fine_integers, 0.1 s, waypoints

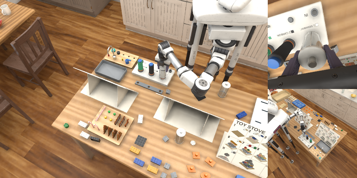R 291 -378 985, 1 0 -100, 37 93 0, 55. Base. Camera 1329 -351 2249, -55 -14 -82, -14 99 -8
29119,-37787,98548,5958,30761,-9,5529,0,0,0

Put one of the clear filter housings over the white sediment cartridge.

29147,-37906,98428,18706,25160,129,4537,-21,-25,1
